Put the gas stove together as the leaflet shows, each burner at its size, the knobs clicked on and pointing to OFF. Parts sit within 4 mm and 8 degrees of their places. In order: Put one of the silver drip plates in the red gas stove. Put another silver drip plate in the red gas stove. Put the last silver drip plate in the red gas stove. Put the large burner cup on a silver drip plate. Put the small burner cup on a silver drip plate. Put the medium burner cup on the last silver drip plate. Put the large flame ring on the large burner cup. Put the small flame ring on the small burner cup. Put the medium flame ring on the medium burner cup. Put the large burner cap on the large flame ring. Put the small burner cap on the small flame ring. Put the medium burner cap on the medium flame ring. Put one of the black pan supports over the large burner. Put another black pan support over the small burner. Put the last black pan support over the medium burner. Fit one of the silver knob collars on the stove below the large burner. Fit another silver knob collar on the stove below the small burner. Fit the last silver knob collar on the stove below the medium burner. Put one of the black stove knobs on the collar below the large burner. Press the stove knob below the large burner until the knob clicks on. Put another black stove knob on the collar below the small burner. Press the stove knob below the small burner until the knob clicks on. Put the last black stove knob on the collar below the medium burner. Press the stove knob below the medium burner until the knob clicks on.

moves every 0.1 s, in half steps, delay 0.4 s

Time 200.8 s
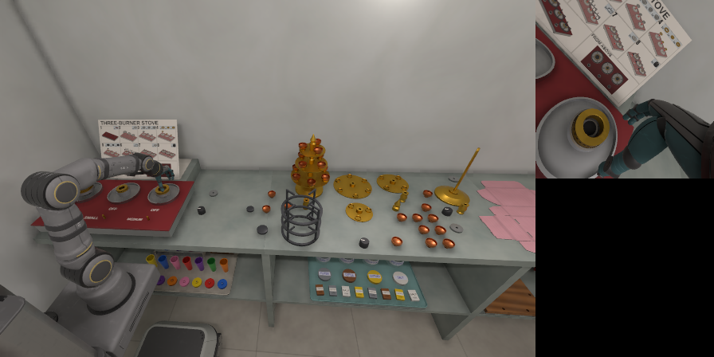C537 R378661462501600500514500599072t513497604i518581605m503582605e359586365

R631506487500528500500
R632506486500528500500
R631508487498528499500
R629512486498528499500
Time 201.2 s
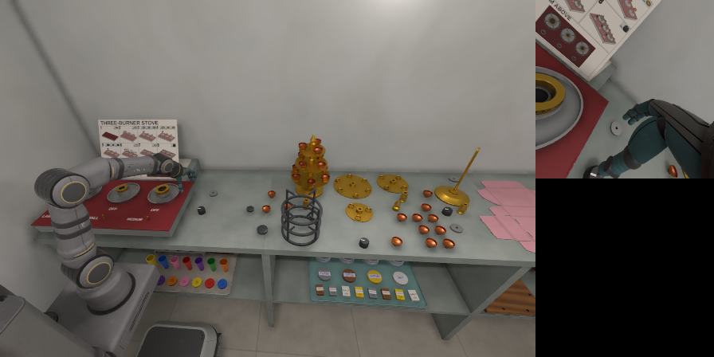C537 R402662460500600500530500595072t513497604i518581605m503582605e364588369

R629518486501528498500e557532531
R628526488501526498500
R624536487501524498500
R615546488500520500500
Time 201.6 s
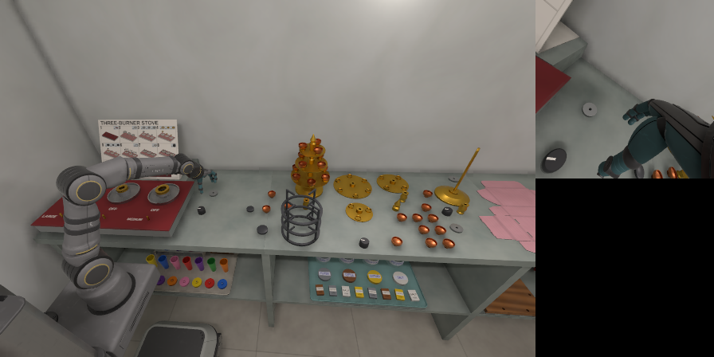C537 R426663458500600500546501589072t513497604i518581605m503582605e371591375

R600556489500516500500
R583562491501512498500
R562568495501508498500
R544570496
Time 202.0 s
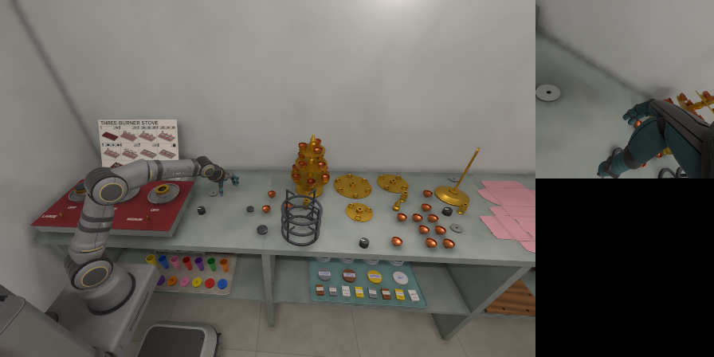C537 R451669455500600499562501579072t513497605i518581605m503582605e385600382

R526564500
R513550500
R504532501
R501516498
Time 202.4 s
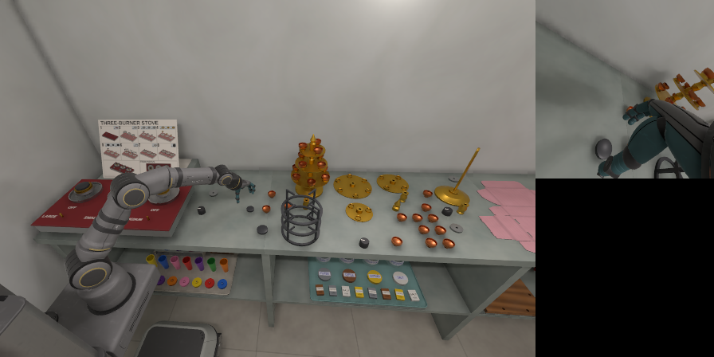C537 R465678453499600500567501574072t513497605i518581605m503582605e392607385

R500506500500502500500
hold
hold
hold
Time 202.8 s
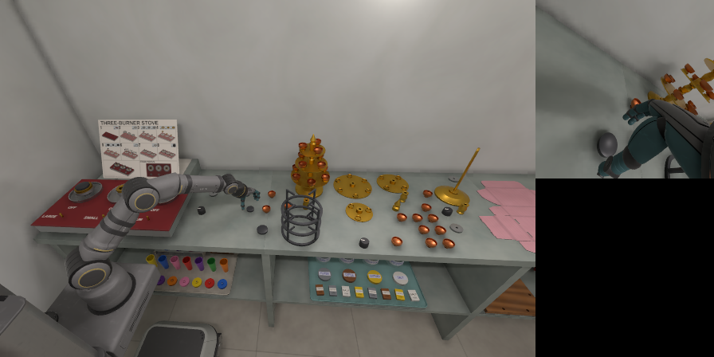C537 R468688453500600500567500574072t513497605i518581605m503582605e396612387

hold
hold
R497500500
hold
R497500500
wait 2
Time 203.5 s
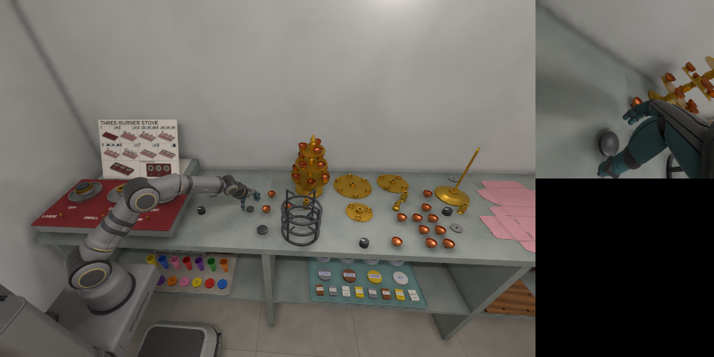C537 R468689453500600500568500574072t513497605i518581605m503582605e396612387

Rt500506500i500495500m500494500
Rt500511500m500489500
Ri500495500m500493500
Rt500504500i500495500m500495500
Rt500502500i500495500m500497500
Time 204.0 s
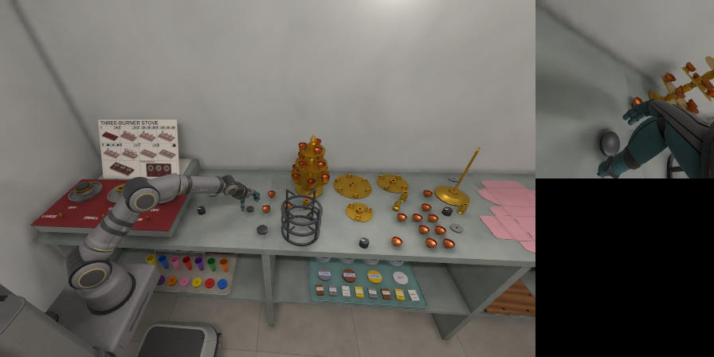C537 R468689453500600500568500574072t513497605i518581605m503582605e396612387

Rt500503500i500497500m500498500
Rt500501500i500498500
Rt500503500i500497500m500499500
R500504500t500499500i500499500
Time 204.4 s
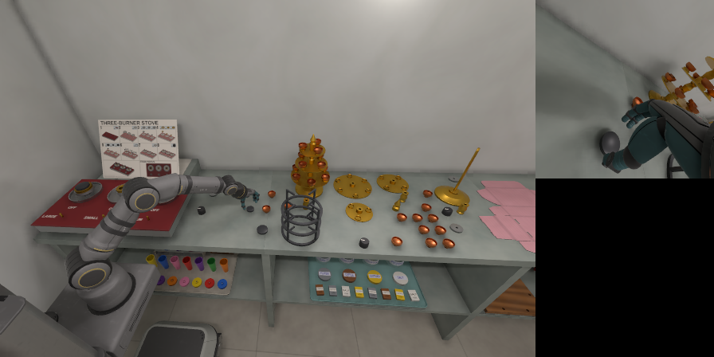C537 R468689453500600500568500574053t513507605i518573605m503572605e396612387

R498512499
R500520497t500499500
R500526497501500498500
R500526500
R500522500
R499514502
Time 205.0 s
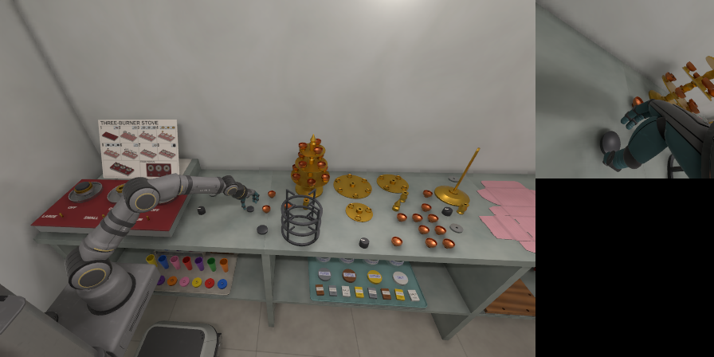C537 R468690453500600500568500574050t513508605i518571605m503571605e396612387

hold
hold
hold
Rt500502500i500497500m500497500
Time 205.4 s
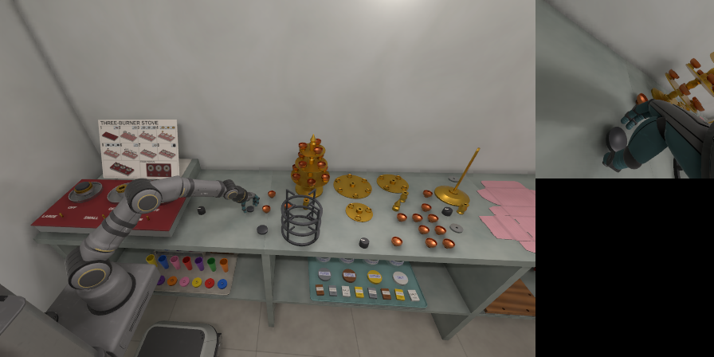C537 R468694453500600500568500574050t513508605i518571605m503571605e397613387

Rt500505500i500495500m500495500
Ri500495500m500495500
Rt500504500i500495500m500495500
Rt500504500i500495500m500495500
Rt500504500i500495500m500495500
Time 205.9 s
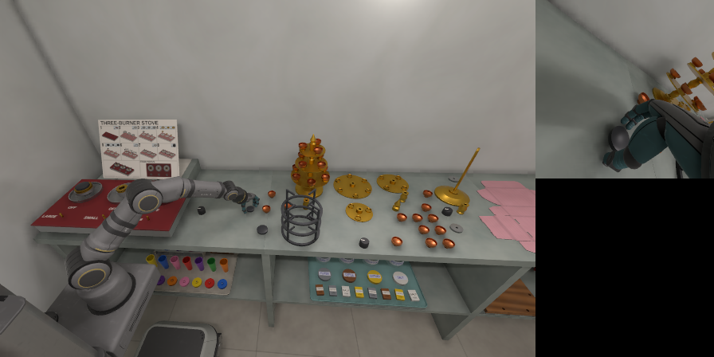C537 R468695453500600500568500574047t513509605i518569605m503569605e397614387

Rt500504500i500495500m500495500
Rt500504500i500495500m500495500
Rt500504500i500495500m500495500
Rt499500500i500498500m500501500
